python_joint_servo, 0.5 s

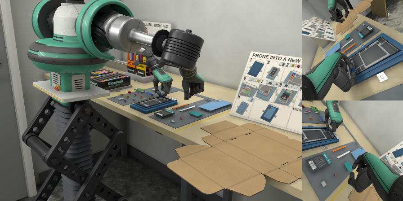R joints 35 85 -54 133 50 -43 34, 389 -231 95, 1 0 -100, 90 43 1, 2, tips 17 34 107, 18 60 108, 6 43 75, -10 40 66, -21 39 60. L joints 79 36 -101 88 107 -42 -49, 465 33 29, 0 0 -100, -6 100 0, 2, tips 17 -34 107, 18 -58 108, 6 -44 65, -10 -42 58, -22 -41 52. Torso joints 306. Base. Camera -533 -1125 522, 59 74 -32, 78 -63 -1
right.servo_j([0.612, 1.485, -0.948, 2.321, 0.876, -0.748, 0.592])
right.gripper.move(0.002)
right.move_thumb(0.017, 0.034, 0.107)
right.move_index(0.018, 0.060, 0.108)
right.move_middle(0.006, 0.043, 0.075)
right.move_ring(-0.010, 0.040, 0.066)
right.move_little(-0.021, 0.039, 0.060)
left.servo_j([1.383, 0.636, -1.759, 1.534, 1.867, -0.727, -0.852])
left.gripper.move(0.002)
left.move_thumb(0.017, -0.034, 0.107)
left.move_index(0.018, -0.058, 0.108)
left.move_middle(0.006, -0.044, 0.065)
left.move_ring(-0.010, -0.042, 0.058)
left.move_little(-0.022, -0.041, 0.052)
torso.move(0.306)
base.move(0.000, 0.000, 0.000)

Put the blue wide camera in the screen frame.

right.gripper.move(0.003)
right.move_thumb(0.017, 0.033, 0.107)
right.move_index(0.018, 0.059, 0.108)
right.move_middle(0.006, 0.044, 0.074)
right.move_ring(-0.009, 0.040, 0.066)
left.servo_j([1.363, 0.626, -1.755, 1.509, 1.869, -0.721, -0.873])
left.move_thumb(0.017, -0.033, 0.107)
left.move_index(0.018, -0.059, 0.108)
left.move_middle(0.006, -0.045, 0.065)
left.move_ring(-0.010, -0.041, 0.058)
left.move_little(-0.021, -0.041, 0.053)
